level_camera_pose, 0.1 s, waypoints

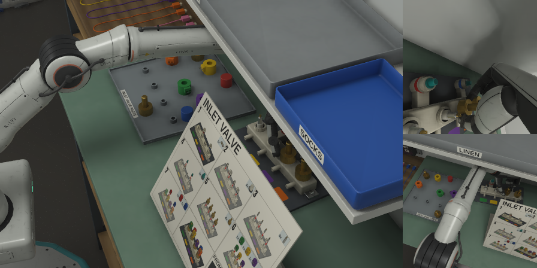R 181 1067 1098, -12 88 -46, 96 -2 -30, 19, tips 21 38 176, 22 93 178, 9 64 89, -14 60 80, -31 59 72. Base. Camera 1130, -2 68 74, 100 3 0
R545767524488588454596498470019t500500500i500500500m500500500r500500500l500500500 B500500500

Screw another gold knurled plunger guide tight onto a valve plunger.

R545767525516583446597498526025t499496500i500504500l501500501
